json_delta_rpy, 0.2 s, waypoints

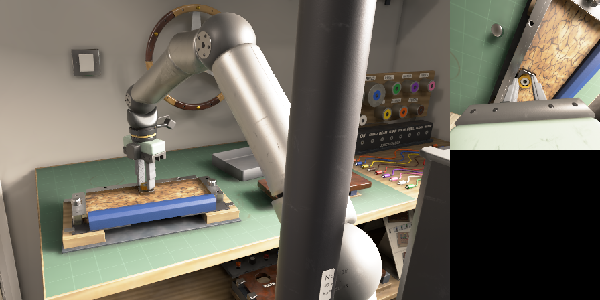R 620 113 925, 0 0 -100, -90 -44 0, 27. Base. Camera -284 346 1333, 84 -43 -32, -45 -89 2

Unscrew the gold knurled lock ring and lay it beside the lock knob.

{"arm": {"position": {"x": 1.1, "y": -0.3, "z": -0.1}, "rotation": {"roll": 0.4, "pitch": -0.2, "yaw": 29.5}, "grip": 0.00}, "base": {"forward": 0.0, "left": 0.1, "turn_left": 0.0}}
